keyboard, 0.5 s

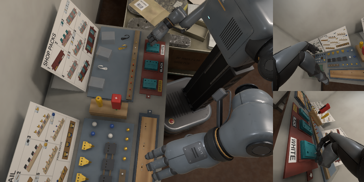R 146 1065 718, -46 89 -3, -58 -32 -75, 0, tips 17 37 108, 24 50 109, 6 44 67, -13 41 60. L 120 540 44, 0 100 0, 94 0 34, 96, tips 17 13 122, 29 -106 123, 6 -107 125, -18 -107 121. Base. Camera 1097, 5 93 36, 100 -6 0

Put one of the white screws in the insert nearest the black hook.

R> f6
